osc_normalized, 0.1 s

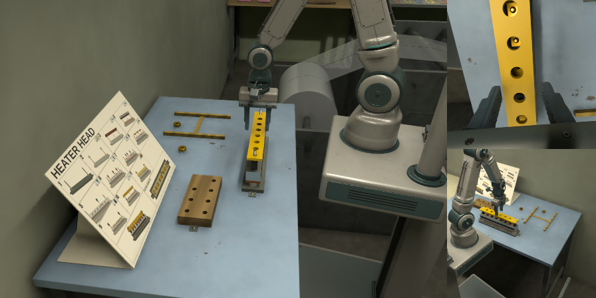R 388 26 139, 0 0 -100, 98 18 0, 50. Base. Camera 162 1023 702, 27 -80 -54, -95 -32 -1

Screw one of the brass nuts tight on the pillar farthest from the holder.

[0.114, -0.047, 0.005, 0.000, 0.000, 0.000, 0.16, 0.000, 0.000, 0.000]
